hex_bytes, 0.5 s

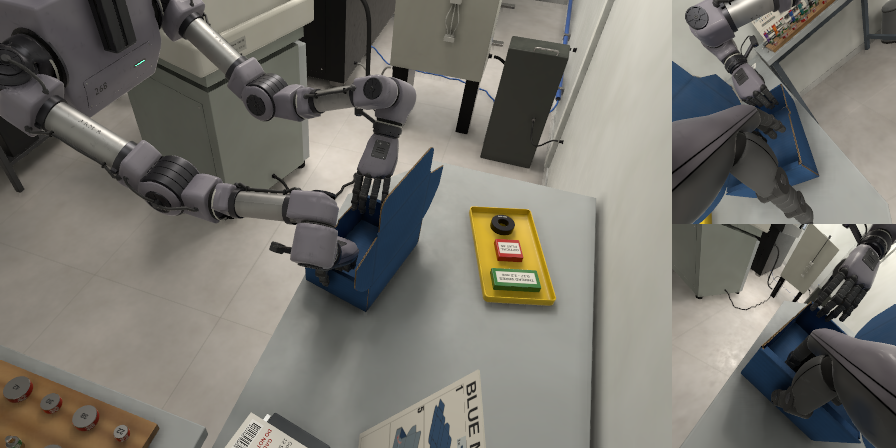R -7 850 687, -2 100 -2, 40 3 92, 5, tips 15 31 124, 21 53 125, 5 50 123, -12 43 56, -28 39 52. L 81 795 895, 0 100 2, 38 -2 92, 96, tips 15 12 123, 26 -106 124, 5 -106 125, -16 -106 122, -40 -102 103. Base. Camera 1695, 1 71 70, 100 -1 0

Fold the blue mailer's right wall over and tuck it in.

800800800800800800FFF800800800800800800800800800800800800800800800800800800800800800000800800800800800800800800800800800800800800800CAD56A800
